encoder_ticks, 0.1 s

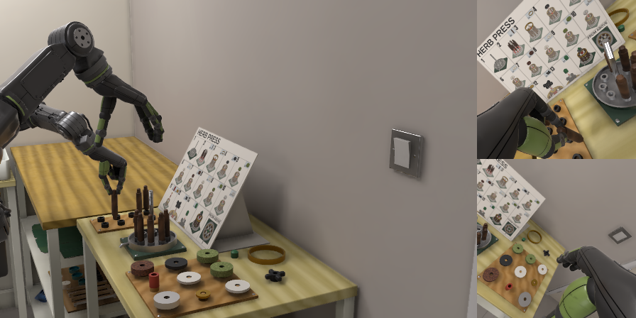R joints 14 127 33 100 -56 89 -152, 321 -330 370, 0 0 -100, 100 0 0, 96, tips 15 -12 123, 21 106 124, 4 106 125, -13 107 122, -28 104 102. L joints 119 44 -99 123 78 -77 75, 440 114 122, 1 0 -100, -99 12 -1, 0, tips 15 -34 124, 16 -55 126, 6 -43 64, -10 -41 58, -22 -41 52. Torso joints 291. Base. Camera -76 -1425 614, 50 83 -24, 86 -52 0
2210,3495,2428,3183,1414,3063,313,96,15,-12,123,21,106,124,4,106,125,-13,107,122,-28,104,102,3404,2548,922,3448,2932,1176,2900,0,15,-34,124,16,-55,126,6,-43,64,-10,-41,58,-22,-41,52,291,0,0,2048

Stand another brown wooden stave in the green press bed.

2210,3494,2428,3183,1414,3063,313,96,15,-12,123,21,106,124,4,106,125,-13,107,122,-28,104,102,3398,2448,924,3379,2932,1196,2908,0,16,-46,121,18,-42,122,6,-44,63,-10,-42,56,-21,-41,51,291,0,0,2048
